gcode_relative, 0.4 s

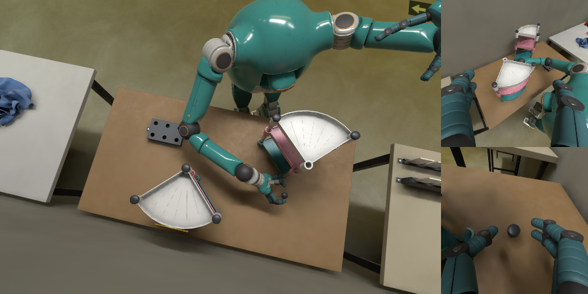R 598 -67 69, 47 69 -56, 88 -42 22, 56, tips 0 -37 145, 12 35 146, -12 36 147. L 325 186 638, 41 -70 -58, -86 -51 0, 126, tips 0 75 145, 12 -74 147, -12 -74 147. Base. Camera 586 -337 1208, -21 4 -98, 20 98 -1

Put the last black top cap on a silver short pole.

T1 G91 G1 X0.3 Y1.6 Z-8.2 A0.0 B0.0 C0.0 S53.1
T1 M100 (thumb) 0.0 4.1 0.5
T1 M100 (index) 0.0 -3.8 0.5
T1 M100 (middle) 0.0 -3.9 0.5
